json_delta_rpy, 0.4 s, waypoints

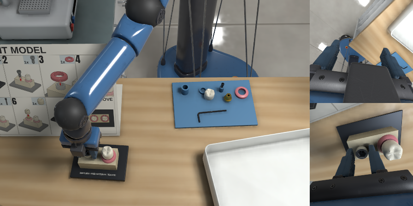R 312 -748 79, 0 -1 -100, 65 76 -1, 33. L 638 -2 267, 0 0 -100, 0 -100 0, 94. Base. Camera 758 -809 1039, -42 28 -86, 56 83 -1

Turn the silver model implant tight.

{"right": {"position": {"x": -0.3, "y": 0.4, "z": 0.1}, "rotation": {"roll": 0.1, "pitch": 0.4, "yaw": 50.3}}, "left": {"position": {"x": 0.0, "y": 0.1, "z": 0.0}}, "base": {"forward": 0.0, "left": 0.1, "turn_left": 0.0}}
